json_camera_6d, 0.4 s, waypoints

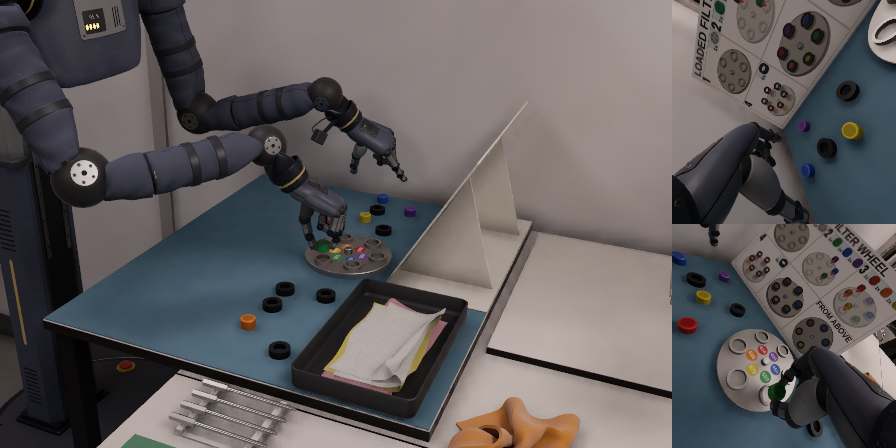R -22 35 1417, -2 91 41, 100 0 5, 11, tips 16 27 124, 15 61 125, 6 45 62, -10 43 56, -22 42 51. L 96 -112 1687, 13 67 73, -94 -16 31, 71, tips 15 12 123, 15 -104 124, 6 -43 75, -10 -40 66, -21 -39 60. Base. Camera 670, 2 -91 -41
{"right": {"position": [-0.022, 0.035, 1.417], "rotation": [-0.043, -0.414, 0.909, 0.999, 0.000, 0.047], "gripper": 0.011, "thumb": [0.016, 0.027, 0.124], "index": [0.015, 0.061, 0.125], "middle": [0.006, 0.045, 0.062], "ring": [-0.010, 0.043, 0.056], "little": [-0.022, 0.042, 0.051]}, "left": {"position": [0.096, -0.112, 1.687], "rotation": [-0.327, 0.728, -0.603, -0.936, -0.162, 0.312], "gripper": 0.071, "thumb": [0.015, 0.012, 0.123], "index": [0.015, -0.104, 0.124], "middle": [0.006, -0.043, 0.075], "ring": [-0.010, -0.040, 0.066], "little": [-0.021, -0.039, 0.060]}, "base": [0.000, 0.000, 0.000]}

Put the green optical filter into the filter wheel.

{"right": {"position": [-0.021, 0.039, 1.422], "rotation": [-0.042, -0.414, 0.909, 0.999, 0.000, 0.046], "gripper": 0.000, "thumb": [0.016, 0.037, 0.122], "index": [0.017, 0.051, 0.122], "middle": [0.006, 0.045, 0.062], "ring": [-0.011, 0.042, 0.056], "little": [-0.021, 0.041, 0.051]}, "left": {"position": [0.095, -0.113, 1.687], "rotation": [-0.327, 0.728, -0.603, -0.936, -0.162, 0.312], "gripper": 0.070, "thumb": [0.015, 0.012, 0.123], "index": [0.015, -0.106, 0.123], "middle": [0.006, -0.043, 0.074], "ring": [-0.010, -0.041, 0.066], "little": [-0.021, -0.039, 0.060]}, "base": [0.000, 0.000, 0.000]}
